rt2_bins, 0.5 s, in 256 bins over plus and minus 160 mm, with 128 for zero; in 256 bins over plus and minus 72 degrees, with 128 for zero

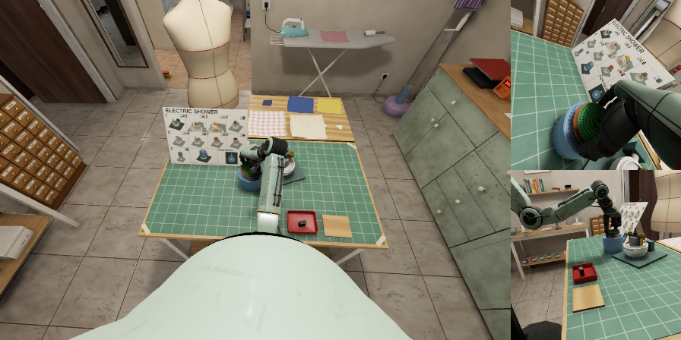R 659 52 982, -1 0 -100, 72 70 -1, 56, tips 20 5 149, 20 107 150, 8 53 78, -13 49 71. Camera 103 3 1750, 58 3 -81, 5 -100 0

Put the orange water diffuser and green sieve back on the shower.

0 138 106 162 128 128 128 165 128 128 128 128 128 128 128 128 127 128 129 127
